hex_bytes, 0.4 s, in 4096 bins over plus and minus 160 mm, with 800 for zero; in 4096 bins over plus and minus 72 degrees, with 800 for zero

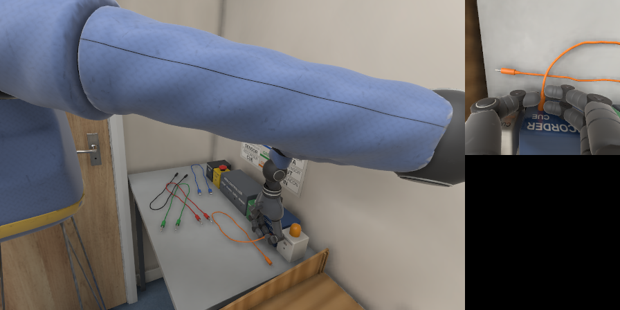R 166 576 682, 2 100 2, -52 0 86, 5, tips 0 -15 159, 15 12 160, -15 13 160. Base. Camera 612, 3 37 93, 100 -9 0

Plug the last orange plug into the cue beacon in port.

85380475A7FE8027F1E5C8007C680280084680180083B803800800800
